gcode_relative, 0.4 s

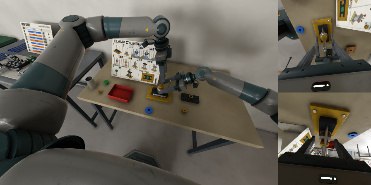R 602 -9 80, 1 74 -67, -100 1 0, 82. L 601 -6 195, 0 -26 -97, 100 -1 0, 80. Base. Head 16 51. Camera 130 20 583, 60 17 -78, 27 -96 0

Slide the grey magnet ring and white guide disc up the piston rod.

T1 G91 G1 X-0.1 Y0.2 Z0.9 A0.0 B0.0 C0.0 S41.8
T2 G91 G1 X0.0 Y0.0 Z0.0 A0.0 B0.0 C0.0 S40.2
